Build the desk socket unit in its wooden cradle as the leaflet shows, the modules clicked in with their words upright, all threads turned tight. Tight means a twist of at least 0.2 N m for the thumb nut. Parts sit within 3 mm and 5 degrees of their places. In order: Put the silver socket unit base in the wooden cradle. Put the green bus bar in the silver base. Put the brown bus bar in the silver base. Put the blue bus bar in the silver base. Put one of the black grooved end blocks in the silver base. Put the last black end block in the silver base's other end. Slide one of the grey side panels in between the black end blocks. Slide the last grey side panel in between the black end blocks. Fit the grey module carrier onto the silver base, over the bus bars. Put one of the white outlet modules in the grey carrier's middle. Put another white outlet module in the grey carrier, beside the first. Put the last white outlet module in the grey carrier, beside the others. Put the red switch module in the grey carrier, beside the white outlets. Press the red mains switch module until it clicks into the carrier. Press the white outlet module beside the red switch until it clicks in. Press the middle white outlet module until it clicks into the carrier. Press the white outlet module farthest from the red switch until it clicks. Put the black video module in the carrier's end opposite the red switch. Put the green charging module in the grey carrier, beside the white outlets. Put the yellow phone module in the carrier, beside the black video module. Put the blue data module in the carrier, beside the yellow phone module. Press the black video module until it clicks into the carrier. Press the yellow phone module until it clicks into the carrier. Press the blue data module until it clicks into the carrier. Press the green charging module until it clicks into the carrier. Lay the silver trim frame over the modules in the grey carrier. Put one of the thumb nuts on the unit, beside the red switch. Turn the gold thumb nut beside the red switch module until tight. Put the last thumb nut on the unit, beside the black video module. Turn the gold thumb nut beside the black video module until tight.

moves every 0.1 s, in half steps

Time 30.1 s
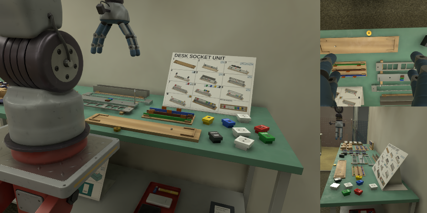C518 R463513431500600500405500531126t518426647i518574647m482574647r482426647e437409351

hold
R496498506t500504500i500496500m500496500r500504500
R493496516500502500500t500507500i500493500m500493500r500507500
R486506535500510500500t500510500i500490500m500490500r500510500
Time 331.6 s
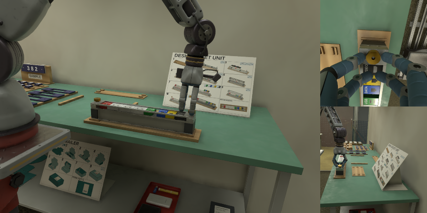C518 R526557418493600502477500403027t519478646i518521647m482510642r482491643e464432393

R501502482500378500500t500498500i500502500m500511503r500488503
R505500484500378500500t500501500m500507502
R509500485500380500500m500504501r500496501
R513500489500380500500
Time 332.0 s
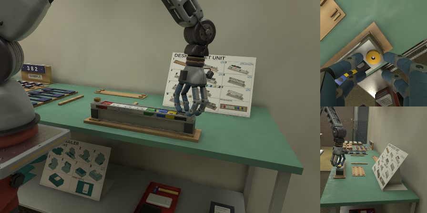C518 R527557414494600496566501425034t519475646i518525646m482523646r482477646e464432392

R516500491500378500500m500502501
R516500495500378498500
R518500497500378498500
R516500501498378500500
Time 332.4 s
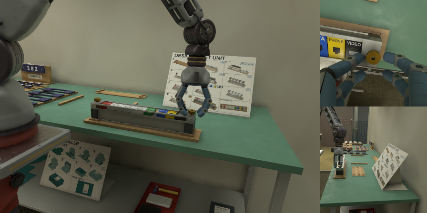C518 R530558412500600494600500500034t519475646i518525646m482525647r482476646e464432393

R516500503498380500500
R514500507500380500500
R515500511500378500500
R511500513500378500500
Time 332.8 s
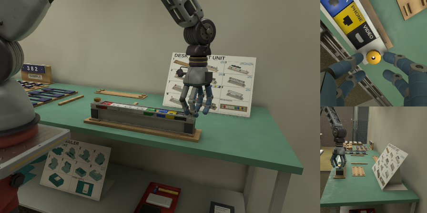C518 R534558414505600495567500575034t519475646i518525646m482525647r482476646e465432393

R509500516500378500500
R505500516500380500500
R501500518500380500500
R497500518500378500500
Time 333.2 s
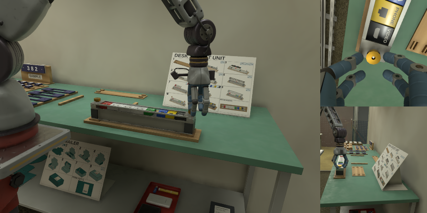C518 R535558417507600501489500599034t519475646i518525646m482525647r482476646e465432393

R493500516500378500500
R489500515500378500500
R487500511500382500500
R488500509500396500500
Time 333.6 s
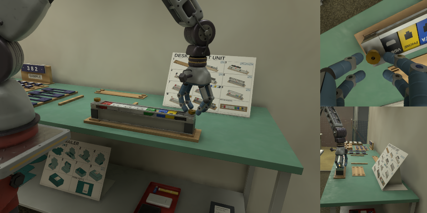C518 R533558420504600506418500558034t519475646i518525646m482525647r482476646e465432393

R490500505500418500500
R494500502500452500500
hold
hold
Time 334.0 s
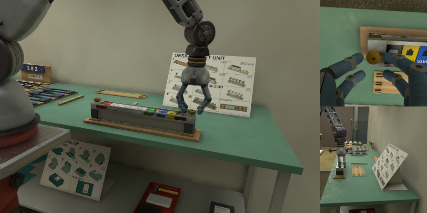C518 R531558421501600507403500523034t519475646i518525646m482525647r482476646e465432393

hold
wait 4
Rt500502500i500497500m500496500r500503500
R500500500500502500500t500506500i500494500m500495500r500504500
R502500500500504500500t500509500i500496500m500495499
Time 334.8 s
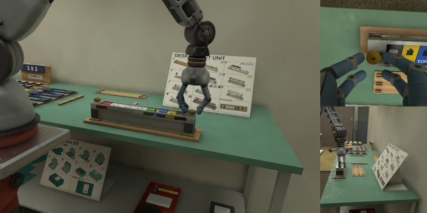C518 R532558421501600507403500524027t519479646i518521646m482521647r482479646e465432393

R502500500500508500500t500504500i500496500m500495499r500504500
R504502500500526500500t500504500i500496500m500495500r500504500
R506500498500548500500t500499500i500499500r500504500
R510500493500580500500t500502499i500496499m500498499
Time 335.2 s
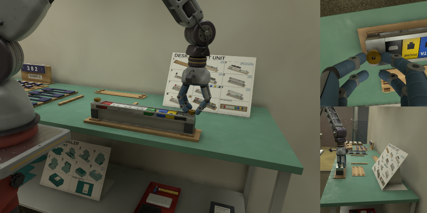C518 R533558421503600506411500546023t519481647i518520647m482517647r482483646e465433393

R512500491500606500500t500509497i500487496m500490496r500511496
R511502487500618500500t500516494i500478491m500482492r500519492
R509500485500622500500t500517493i500476489m500480491r500520490
R505500484500622500500t500518493i500476489m500485493r500514493
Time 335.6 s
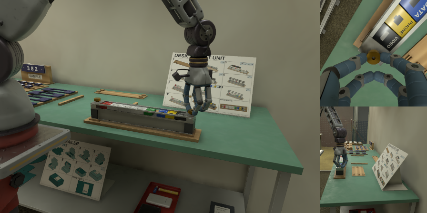C518 R535558418506600502473500596019t518483646i518518646m482506642r482495642e465433393

R503500484500622500500t500518493
R499500482500622500500i500476490
R495500484500622500500
R491500486500622500500
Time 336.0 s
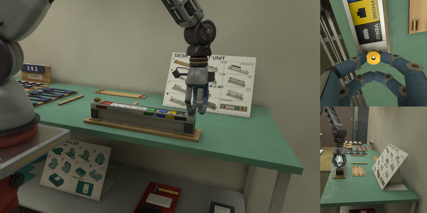C518 R534558414505600496554500584019t518483646i518517646m482506642r482495642e465433393

R489500489500622500500
R485500491500622500500
R484500493500622500500
R484500497500622500500
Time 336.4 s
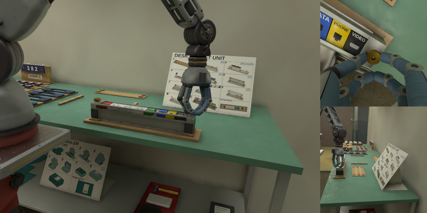C518 R532558412501600493597501526019t518483646i518517646m482506642r482495642e465433393

R484500501500622500500
R484500505500622500500
R484500507500622500500
R487500511500622500500
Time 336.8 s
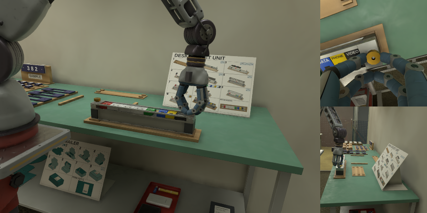C518 R528558413495600495577501436019t518483646i518517646m482506642r482495642e465433393

R489500515500622500500
R493500516500622500500
R497500516500622500500
R499500518500622500500
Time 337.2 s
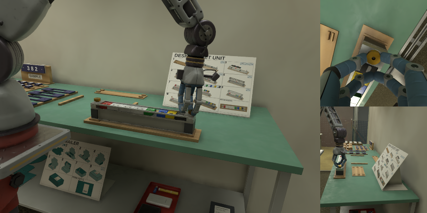C518 R526558417492600500503500400018t518483646i518518646m482506642r482495642e465433393

R503500518500622500500
R507500516500622500500
R511500513500618500500
R511500509500602500500
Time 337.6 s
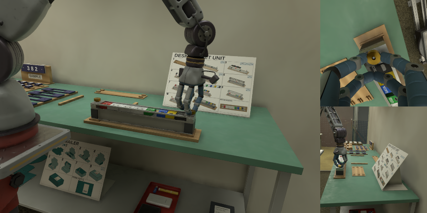C518 R527558420495600505429500430018t518483646i518518646m482506642r482495642e465433393

R508500508500580500500i499475489
R506500504500548500500
hold
Ri499475489
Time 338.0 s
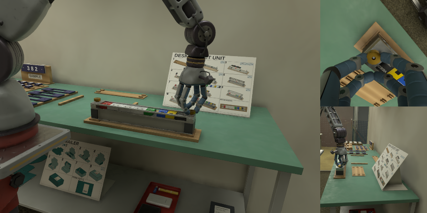C518 R528558421496600507412500453018t518484646i518518646m482506642r482495642e465433393

Ri499475489
Ri499475489
Rt500509497i499487496m500494498r500506498
R500500500500498500500t500501500i500499500m500499500r500501500
R498500498500484500500t500499500i500501500m500501500r500499500
R494500496500462500500
R492500492500432500500t500499499i500500499m500501499r500499499
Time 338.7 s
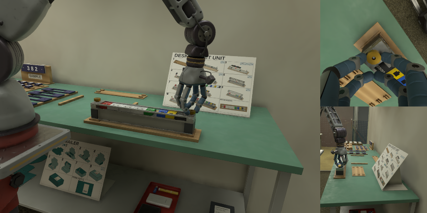C518 R528558420496600506418500443023t518481647i518520647m482507643r482493642e465432393

R489500491500404500500i500500499
R491500486500386500500t500496499i500504499m500505500r500495500
R493500484500380500500t500494500i500506500m500512503r500488503
R497500482500380500500m500513504r500487504
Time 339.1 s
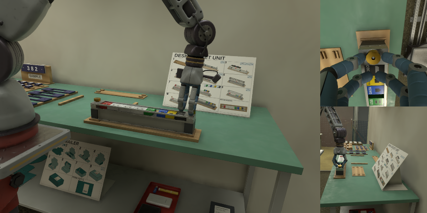C518 R526558418493600503467500406027t518479646i518522646m482510642r482490642e465432393

R501500484500378500500t500498501i500502501m500511504r500489504
R505500484500378500500m500507502r500493502
R507500484500378500500i500499500m500504501r500496501
R509500485500380500500
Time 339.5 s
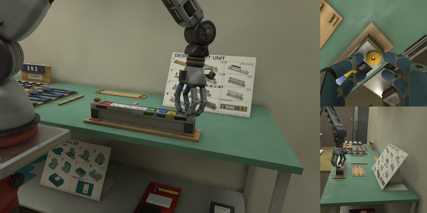C518 R527558414494600496558501418034t518475647i518525647m482523646r482477646e465433393

R513500489500380498500
R516500493500378498500m500501500r500499500
R518500495500378500500
R518500499498378500500
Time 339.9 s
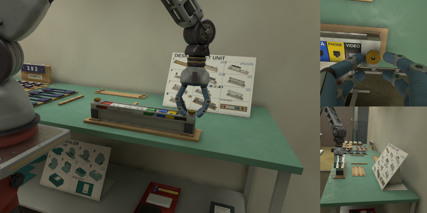C518 R530558412499600493599500489033t518475647i518525647m482524646r482476646e465432393

R518502503500380500500
R514500507500380500500
R515500509500378500500
R513500513500378500500
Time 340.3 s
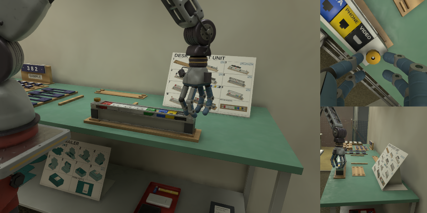C518 R533558413504600495574500567033t518475647i518525647m482524646r482476646e465432393

R509500516500378500500
R507500516500378500500
R503498516500378500500
R499500518500380500500
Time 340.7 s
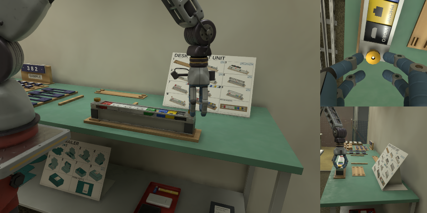C518 R535558417506600500499500600033t518475647i518525647m482524646r482476646e465433393

R495500518500380500500
R491500515500378500500
R489500513500378500500
R488500509500388500500
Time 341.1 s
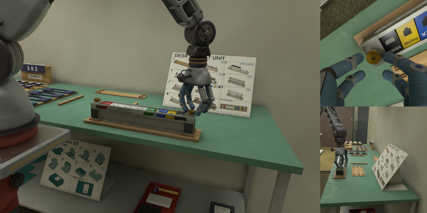C518 R533558420504600505425500566033t518475647i518525647m482524646r482476646e465433393

R488500507500406500500
R490500503500436500500
R496500502500468500500
hold
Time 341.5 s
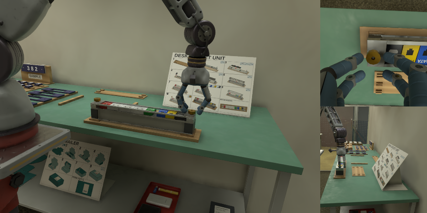C518 R531558421501600507403500523033t518475647i518525647m482524646r482476646e465433393

R500500500
hold
Rt500503499i500498500m500499500r500501500
Rt500506499i500495500m500495500r500504500
R500500500500502500500
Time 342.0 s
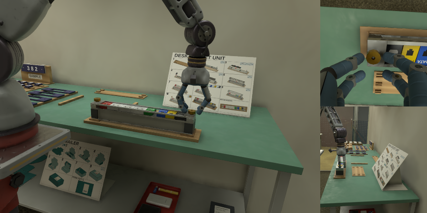C518 R531558421501600507403499523029t518478646i518523647m482523646r482477646e465433393

R500500500500504500500t500504500i500495500m500495500r500504500
R502500500500508500500t500504500i500495500m500495500r500504500
R504500500500526500500t500499500i500495500m500495500r500504500
R508500498500548500500i500499500r500504500
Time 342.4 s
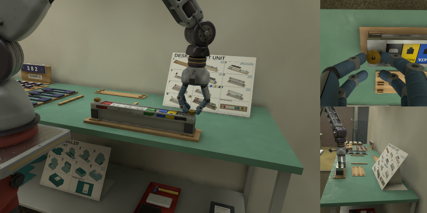C518 R532558421502600507405499531022t518481647i518519647m482517646r482482646e465433393

R510500493500580500500t500504499i500494498m500496499r500504499
R514500491500606498500t500512497i500485494m500488495r500513495
R511500487500618498500t500518493i500476489m500480490r500520490
R509500485500620500500i500474488m500481490r500519491
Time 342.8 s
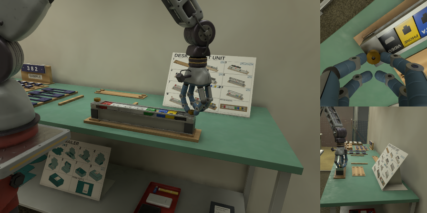C518 R534558419506600504444500583019t518483646i518518646m482506642r482493642e465432393

R505500484502622500500t501518492i500473488m500486493r500513494
R503500484500622500500m500488494
R499500484500622500500
R495500484500622500500t500518493
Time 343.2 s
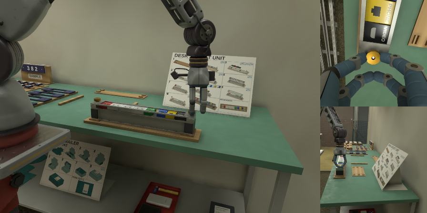C518 R535558416507600498524500597018t519483646i518517646m482505642r482494642e465433393

R491500484500622500500
R489500487500622500500
R485500491500622500500
R484500493500622500500
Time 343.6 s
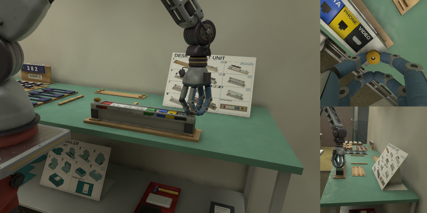C518 R532558413503600494589500546018t519483646i518517646m482505642r482494642e465433393

R484500497500622500500
R482500501500622500500
R482500505500622500500
R484500507500622500500
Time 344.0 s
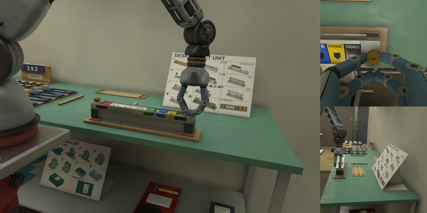C518 R529558413497600493593500464018t518483646i518517647m482505642r482494642e465433393

R487500511500622500500i501474488
R489500513500622498500
R493500516500622498500
R495500516500622500500
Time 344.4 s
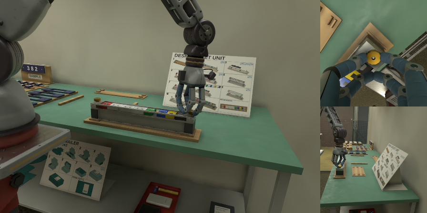C518 R526558415493600497535500406018t518483646i518517647m482505642r482494642e465432393

R499500518500622500500
R503500518500622500500
R507500516500622500500
R509500514500618500500
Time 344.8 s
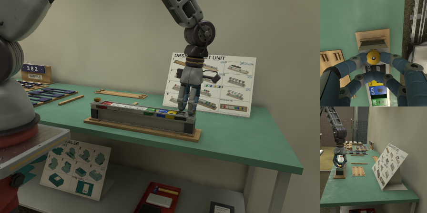C518 R527558419493600503452500412018t518483646i518517647m482505642r482494642e465433393

R511500511500602500500t500518492i501474488
R508500508500580500500i501474488
R506500504500548500500i501474489
hold
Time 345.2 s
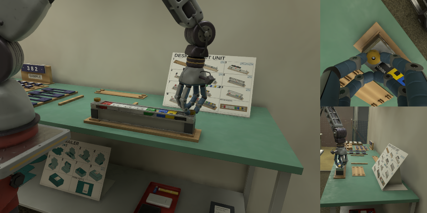C518 R528558421496600506412500452018t518483646i518517647m482505642r482494642e465433393

hold
Ri501474488
Ri501474488
Rt500509496i501486495m500494497r500506497
Rt500499500i500499500m500499500r500501500
R496500498500486500500i500501500m500501500r500499500
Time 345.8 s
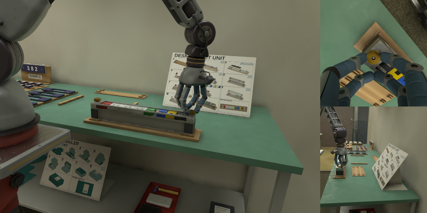C518 R528558421496600506412499453021t518482647i518519647m482506642r482493642e465433393

R494500496500462498500
R492500494500434500500t500500499i500501500m500501500r500499500
R489500491500406500500t500499500r500499500
R491500486500390500500t500496500i500505500m500505501r500495501
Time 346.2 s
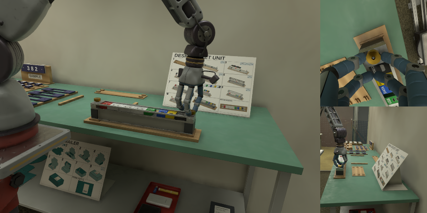C518 R527558419494600504447500415025t518480647i518520647m482507643r482492643e465432393

R493500484500384500500t500493500i500507499m500512502r500488502
R497500482500382500500i500505499m500514503r500487503
R499500482500382500500t500498500i500502500m500512503r500489503
R503500484500382500500r500493502
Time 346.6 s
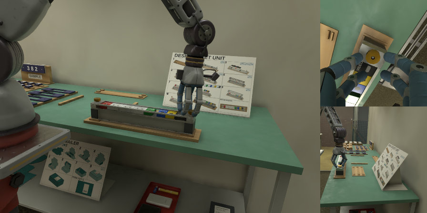C518 R526558415493600499525500403035t518474647i518526647m482521646r482479646e465432393

R507502486500382500500i500499500m500504501
R509500487500382500500
R513500487500382500500
R516500491500382500500r500499500
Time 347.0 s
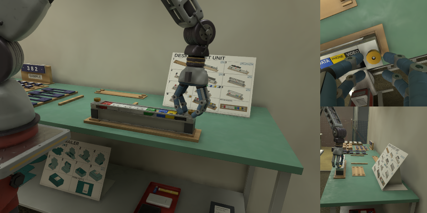C518 R528558413496600495583501444034t518475647i518525647m482524646r482476646e465432393

R516500493498384500500m500501500
R516500499500384500500
R516500503500382500500
R516500505500382500500
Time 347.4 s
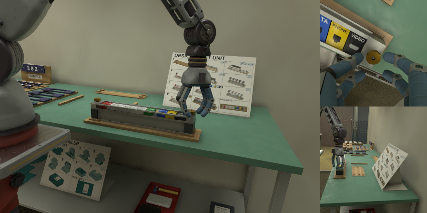C518 R531558412501600494598500522034t518475647i518525647m482524646r482476646e465433393

R514500507500382500500
R515500511500382500500
R511500513500382500500
R507498516500382500500
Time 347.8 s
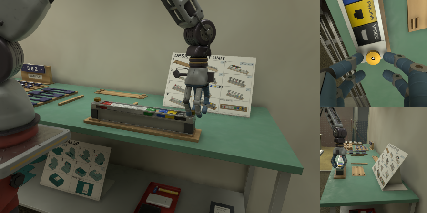C518 R534558415506600497541500591034t518475647i518525647m482524646r482476646e465433393

R505498516500382500500
R501500516500382500500
R497502516500382500500
R495500516500382500500
